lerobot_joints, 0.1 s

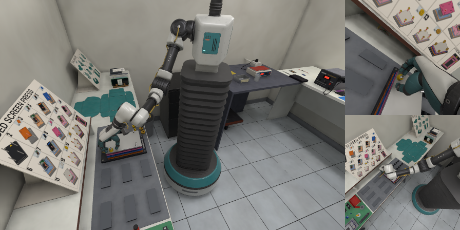R joints 28 14 63 -20 -72 61, 543 -439 78, 0 0 -100, 46 -89 0, 32, tips 15 23 124, 23 72 125, 6 69 125, -10 41 64, -21 40 58. Torso joints 445. Base. Camera 1037 -66 702, -79 -11 -60, -16 99 3
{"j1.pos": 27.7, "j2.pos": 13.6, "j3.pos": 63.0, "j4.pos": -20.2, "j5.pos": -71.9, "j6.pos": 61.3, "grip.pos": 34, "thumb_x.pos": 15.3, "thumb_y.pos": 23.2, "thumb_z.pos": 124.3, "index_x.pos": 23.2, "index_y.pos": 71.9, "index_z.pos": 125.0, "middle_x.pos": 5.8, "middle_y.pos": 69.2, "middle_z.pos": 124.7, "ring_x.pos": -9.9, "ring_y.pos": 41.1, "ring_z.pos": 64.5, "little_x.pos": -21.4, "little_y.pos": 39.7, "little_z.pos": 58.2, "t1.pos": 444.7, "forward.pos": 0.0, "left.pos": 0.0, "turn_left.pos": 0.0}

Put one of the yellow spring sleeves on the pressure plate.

{"j1.pos": 25.1, "j2.pos": 14.7, "j3.pos": 70.6, "j4.pos": -18.4, "j5.pos": -76.0, "j6.pos": 59.3, "grip.pos": 12, "thumb_x.pos": 16.5, "thumb_y.pos": 38.7, "thumb_z.pos": 120.4, "index_x.pos": 23.1, "index_y.pos": 64.8, "index_z.pos": 124.1, "middle_x.pos": 5.8, "middle_y.pos": 63.6, "middle_z.pos": 122.8, "ring_x.pos": -9.9, "ring_y.pos": 40.7, "ring_z.pos": 62.0, "little_x.pos": -20.8, "little_y.pos": 40.4, "little_z.pos": 55.5, "t1.pos": 444.7, "forward.pos": 0.0, "left.pos": 0.0, "turn_left.pos": 0.0}
